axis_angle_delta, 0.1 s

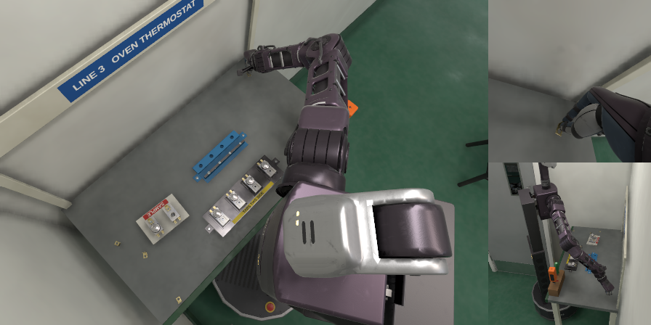R 271 -636 860, 0 0 -100, 49 -87 0, 0, tips 12 33 105, 14 42 105, 5 37 60, -8 34 53, -18 33 48. Base. Camera 186 53 1824, 1 -32 -95, -97 -23 6

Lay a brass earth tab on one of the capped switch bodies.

position: 1.2 6.6 0.8; rotation: 0.79 -0.60 0.14 0.3; thumb: 0.1 0.5 -0.2; index: 0.0 -0.2 -0.1; middle: 0.0 0.0 -0.2; ring: 0.0 0.0 -0.1; little: 0.0 0.0 -0.1
base: 0.0 0.0 0.0
